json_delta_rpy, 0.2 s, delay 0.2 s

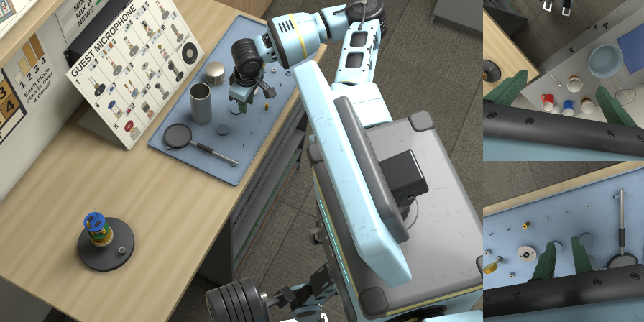R 138 -557 115, -1 0 -100, 70 72 0, 26. L 337 144 452, 0 0 -100, 0 100 0, 110. Base. Camera 388 359 1464, -12 -48 -87, -97 24 1

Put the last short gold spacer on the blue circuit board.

{"right": {"position": {"x": -22.0, "y": -13.8, "z": -17.0}}}
